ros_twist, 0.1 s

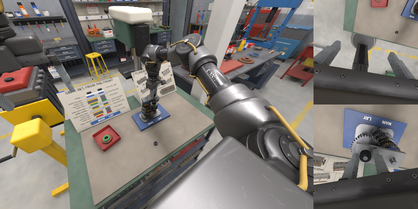R 650 -395 232, 0 0 -100, -40 92 0, 34. L 454 56 555, 0 0 -100, 0 -100 0, 110. Base. Head -35 43. Camera 118 -48 724, 60 -42 -68, -57 -82 0

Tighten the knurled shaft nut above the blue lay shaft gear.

right_twist: {linear: {x: 0.000, y: -0.003, z: 0.004}, angular: {x: 0.00, y: 0.01, z: 2.11}}
right_gripper: {position: 0.034}
left_twist: {linear: {x: 0.000, y: 0.000, z: 0.000}, angular: {x: 0.00, y: 0.00, z: 0.00}}
left_gripper: {position: 0.110}
cmd_vel: {linear: {x: 0.000, y: 0.000}, angular: {z: 0.00}}
head: {pan: 0.00, tilt: 0.00}
